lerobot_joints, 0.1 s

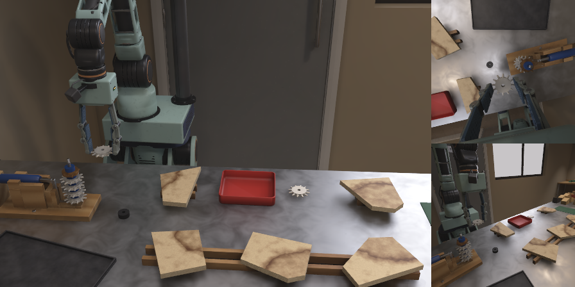R joints -3 8 3 106 -2 65 4, 449 39 185, 1 -1 -100, 5 -100 2, 55. Torso joints 301. Camera 1420 468 743, -87 -13 -48, -14 99 -2
{"j1.pos": -2.7, "j2.pos": 8.3, "j3.pos": 3.4, "j4.pos": 105.9, "j5.pos": -1.5, "j6.pos": 65.3, "j7.pos": 3.6, "grip.pos": 40, "t1.pos": 300.9}

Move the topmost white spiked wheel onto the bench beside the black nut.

{"j1.pos": -5.6, "j2.pos": 9.7, "j3.pos": 5.3, "j4.pos": 110.8, "j5.pos": -1.1, "j6.pos": 59.2, "j7.pos": 8.3, "grip.pos": 34, "t1.pos": 300.9}
